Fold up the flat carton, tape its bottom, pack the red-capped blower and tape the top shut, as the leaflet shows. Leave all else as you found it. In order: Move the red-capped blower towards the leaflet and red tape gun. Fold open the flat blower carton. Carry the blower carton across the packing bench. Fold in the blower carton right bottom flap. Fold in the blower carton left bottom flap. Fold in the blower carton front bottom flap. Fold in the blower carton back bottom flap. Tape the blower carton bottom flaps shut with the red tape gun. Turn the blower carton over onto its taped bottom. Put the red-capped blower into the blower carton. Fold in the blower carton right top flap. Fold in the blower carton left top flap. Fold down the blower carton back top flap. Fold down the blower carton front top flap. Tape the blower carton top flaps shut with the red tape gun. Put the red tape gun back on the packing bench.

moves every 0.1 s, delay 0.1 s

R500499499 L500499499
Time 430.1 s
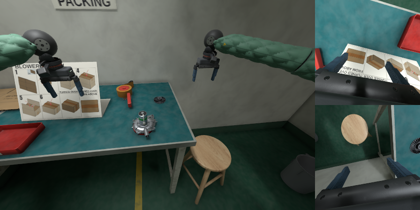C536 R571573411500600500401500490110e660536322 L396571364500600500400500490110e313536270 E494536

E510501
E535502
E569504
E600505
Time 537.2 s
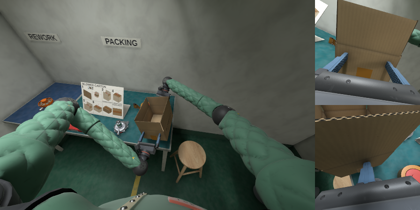C546 R506676410469571437410500544000e589618337 L490675348527501596595484473110e382608344 E505546

R500543495 L501541501e481544462
R499545496 L500544502e484544461
R499537496 L501536502e489535467
R500527496 L501526502e494523477
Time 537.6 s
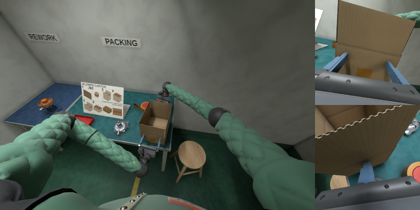C546 R506691410469571436410500544000e583622336 L491689348527500596596500473110e376623331 E505546

R500514496 L501513501
L502504501
hold
hold
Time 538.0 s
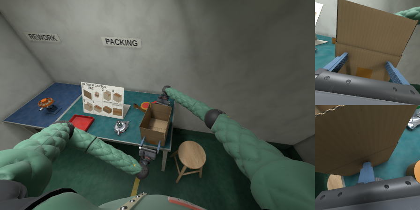C546 R506699410469571436410500544000e580624336 L491697348527500596596500473110e374630324 E505546

R500499497 L501501501
R501498502 L499500495
R503495509 L498497488
R504483513 L496487480e485504485
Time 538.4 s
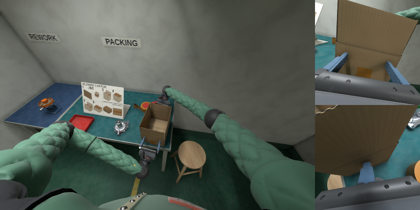C546 R506699411469571436410500544000e579624336 L490697348527500596596500473110e374630324 E505546

R505470514 L495476476e479503481
R505463512 L494470475
R505463511 L496469476
R504476507 L497480485
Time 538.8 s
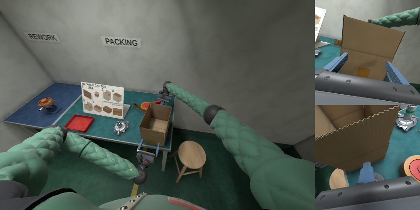C546 R508689416469571436410500544000e578618339 L488689340527500596596500473110e367631318 E505546

R502490502 L500492494
hold
hold
hold
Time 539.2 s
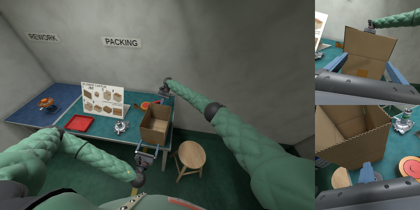C546 R508683419469571436410500543000e578616341 L487684336527500596596500473110e365630317 E505546

hold
R501498497
R500497496
Re487493505
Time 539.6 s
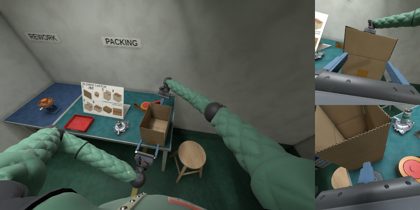C546 R508683419469571436410500543000e579616341 L487684336527500596596500473110e365630317 E505546

hold
hold
hold
R505495497502495501500 L500498499494500479460e496501495
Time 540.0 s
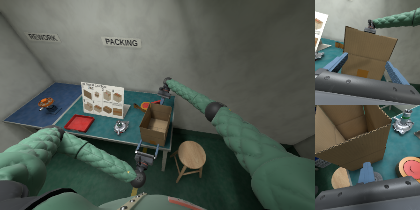C546 R508683418469571436410500543000e579615341 L487684336527500596596500473110e365630317 E505546

R510491496505491502500 L501498499489500458460
R513489495506488503500 L501499498486500448460e490508483
R514490495506488503500 L501499498486500447460e491507485
R513490496506488503500 L501499498486500448460
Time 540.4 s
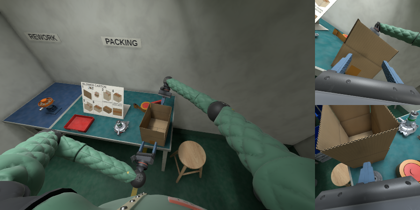C546 R511681418473573437407497536000e583614341 L487684336527500596589461475087e362633311 E505546

R513490497506488503500 L500499499486500447460e492506484
R513490496506488503500 L500499499486500446460
R512490496506488503500 L501499499486500447466e495505487
R513490496506488503500 L501499498486500448500
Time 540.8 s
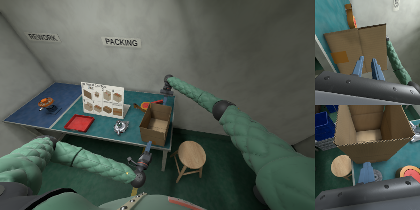C546 R516677416482578440402490516000e589612341 L487684337527500596527404492015e359636304 E505546

R513489497506488502500 L501498499486500448500e495505488
R512489497506488502500 L501499498486500448500
R512490496505488503500 L501499499486500447500e496505489
R512490496505488503500 L500499499486500447500
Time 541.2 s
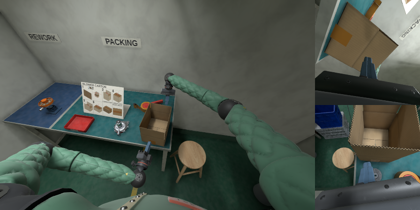C546 R521674416490583445401486498000e596609340 L487684337527500596454412513000e357639298 E505546

R513490497506488503500 L500499499486500448500e497504489
R513489497506488503500 L501499498486500447500
R512490497506488503500 L499498499486500451540e496502490
R512490497506488503500 L485499503484499470540
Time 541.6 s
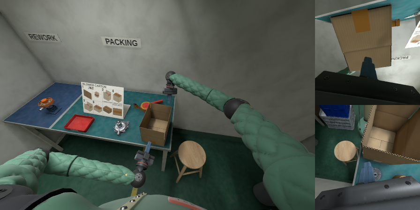C546 R526670415495587450404483479000e602607339 L487684337527500596408471526000e355642292 E505546

R512490497506488503500 L470499507482499492540e470470499
R512490497505488502500 L461499509481500503540e464460500
R512490496505488502500 L460499508481500505531e464457500
R512489496506488503500 L460499508481500506500e466456498
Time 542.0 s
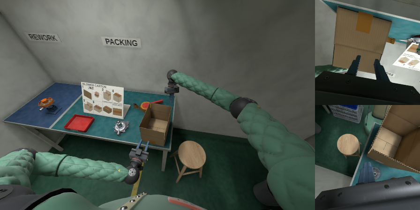C546 R530667414500590457409482462000e609604338 L477684339527518595404500527048e344632289 E505546

R513490497506489503500 L461499507481500506500e469455498
R512490497506489503500 L463499509481500505500e472455499
R512490497506488503500 L465499512481500505500e476456501
R511489497506488503500 L468499516481500506500e481459504
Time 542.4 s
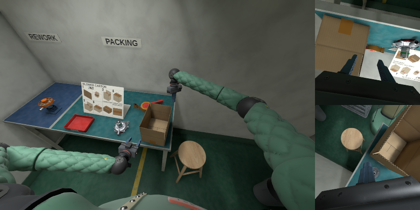C546 R535663413503594465418483446000e617602336 L460685343524545586404500527060e331614288 E505546

R511489498506488503500 L469499520480500506500e485460507
R509490497505488503500 L473499523481500505500e490465510
R507490496505488503500 L475499527481500505500
R505490496506488503500 L475499529480500506500
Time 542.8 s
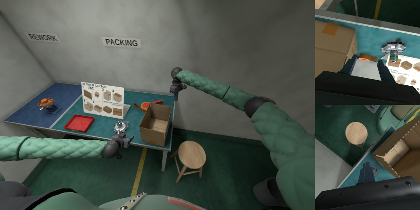C546 R539659412505596474429485431000e623599334 L448685352520568571404500527060e324598289 E505546

R503490496506488503500 L477499530480500506500
R501489495506488503500 L477498529480500505500
R498489494506488503500e504493501 L477498528480500505500
R495489494506488503500 L477497529480500505500
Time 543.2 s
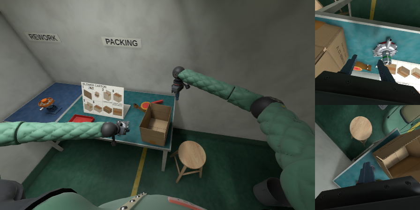C546 R540656411504598482441488420000e628597331 L439685363515584552404500527060e323587294 E505546

R494489494506488503500 L477497529480500506500
R492490493506488503500 L477497529480499506500e513488529
R492490494506489503500 L478497527481499506500e516491531
R492490493506488503500 L477496528481500505500
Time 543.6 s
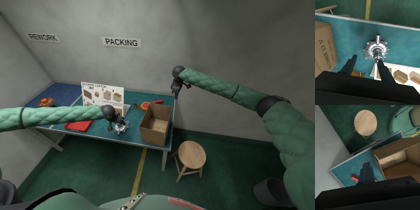C546 R538652409503600491457493410000e632594330 L429685375508596527404500528060e325581302 E505546

R492490494506489502500 L479496526482500505500
R495493495504493501500 L488496516488500503500
hold
L499499498
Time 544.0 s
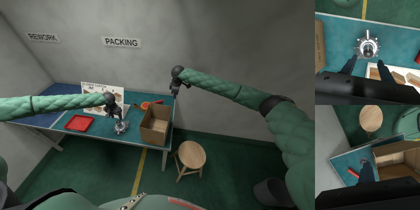C546 R534648407501600500472500404000e634593328 L420683387501600500404501527060e330578311 E505546

hold
hold
hold
R501500500
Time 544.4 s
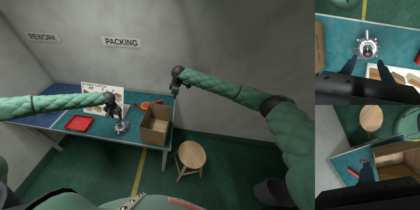C546 R534648407501600500473500404000e634593328 L419683387500600500404500527060e331578311 E505546

R501500501
L501498499
hold
hold
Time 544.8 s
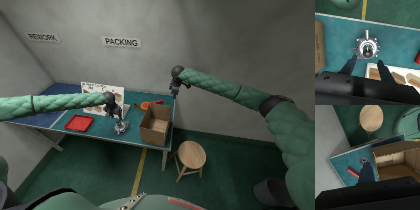C546 R534649407501600500472500404000e634593329 L419684387500600500404500527060e331578311 E505546

hold
L500516499
L500532500
L500538499
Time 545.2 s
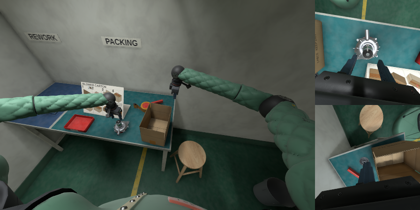C546 R534649407501600500472500404000e634593329 L419688388500600500404500527060e331579311 E505546

L501529500e513514512
L500526498
L501521499
L501513498
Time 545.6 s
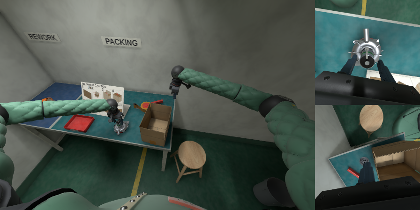C546 R534649407501600500472500404000e634593328 L419701387500600499404500527060e334585313 E505546

hold
hold
hold
hold
L501498499500500501460
